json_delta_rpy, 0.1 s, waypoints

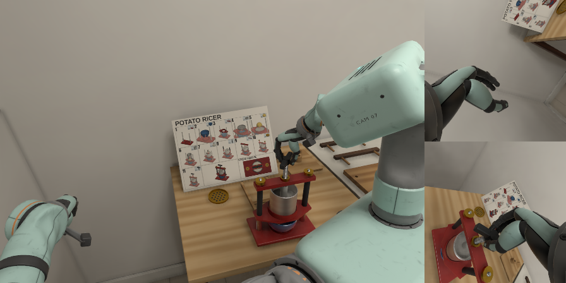R 377 -138 284, -1 -2 -100, 98 20 -1, 20, tips 11 20 104, 19 53 105, 4 53 107. L 521 443 271, 40 17 -90, -84 47 -28, 34, tips 12 -16 104, 18 -63 105, 4 -63 105. Base. Camera -83 376 745, 75 -44 -50, -54 -84 -7

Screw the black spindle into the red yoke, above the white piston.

{"right": {"position": {"x": -0.1, "y": -0.6, "z": 0.3}, "rotation": {"roll": 0.6, "pitch": -0.1, "yaw": -1.6}, "grip": 0.34, "thumb": {"thumb_x": 1.0, "thumb_y": -4.4, "thumb_z": 0.0}, "index": {"index_x": -0.1, "index_y": 6.1, "index_z": 0.0}, "middle": {"middle_x": 0.0, "middle_y": 6.1, "middle_z": -1.1}}, "left": {"position": {"x": -1.2, "y": -0.8, "z": 0.8}, "rotation": {"roll": 0.0, "pitch": 0.0, "yaw": -0.4}, "grip": 0.43, "thumb": {"thumb_x": 0.1, "thumb_y": -0.1, "thumb_z": 0.0}, "index": {"index_x": 0.0, "index_y": -0.1, "index_z": 0.0}, "middle": {"middle_x": 0.0, "middle_y": 0.2, "middle_z": -0.1}}, "base": {"forward": 0.1, "left": 0.9, "turn_left": 0.0}}
